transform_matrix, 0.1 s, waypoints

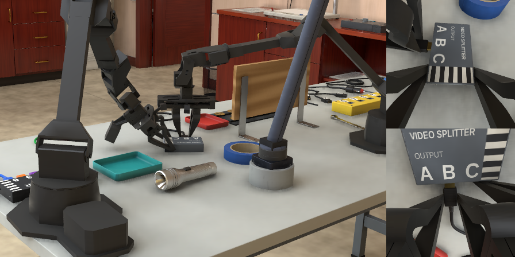R 340 10 20, 4 -1 -100, 46 89 1, 19. L 310 77 13, -31 -57 -76, -88 47 0, 60. Camera -1022 918 531, 79 -54 -29, -56 -83 3
right matrix: -0.885 0.463 0.038 0.340 0.463 0.886 -0.006 0.010 -0.037 0.012 -0.999 0.020; gripper: 0.019
left matrix: -0.359 -0.880 -0.310 0.310 -0.667 0.475 -0.574 0.077 0.653 0.001 -0.758 0.013; gripper: 0.060

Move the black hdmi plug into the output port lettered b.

right matrix: -0.888 0.458 0.030 0.339 0.459 0.889 0.004 0.011 -0.025 0.017 -1.000 0.021; gripper: 0.015
left matrix: -0.356 -0.882 -0.308 0.310 -0.669 0.471 -0.576 0.077 0.653 0.001 -0.758 0.013; gripper: 0.056
